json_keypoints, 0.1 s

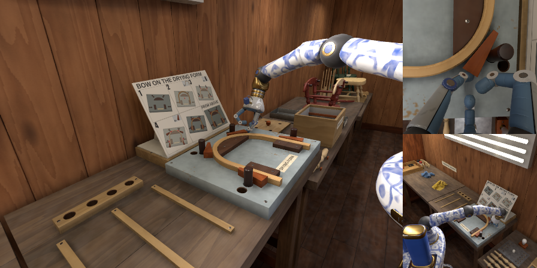R 318 -563 59, 36 23 -90, 24 -96 -15, 9, tips 0 0 146, 16 10 108, -17 9 108. Base. Camera 647 295 414, -13 -92 -37, -98 17 -6
{"arm": {"points": [274.8, -591.5, 167.6, 314.6, -549.2, 61.6, 321.7, -577.4, 57.1], "thumb": [0.0, 0.2, 146.3], "index": [16.2, 9.8, 108.4], "middle": [-16.6, 9.4, 108.3]}, "base": [0.0, 0.0, 0.000]}

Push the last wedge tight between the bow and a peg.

{"arm": {"points": [283.3, -589.5, 168.2, 323.5, -547.3, 62.3, 330.7, -575.7, 57.9], "thumb": [0.0, -0.2, 146.6], "index": [16.3, 9.8, 108.3], "middle": [-16.0, 9.7, 108.9]}, "base": [-0.1, 0.0, -0.001]}
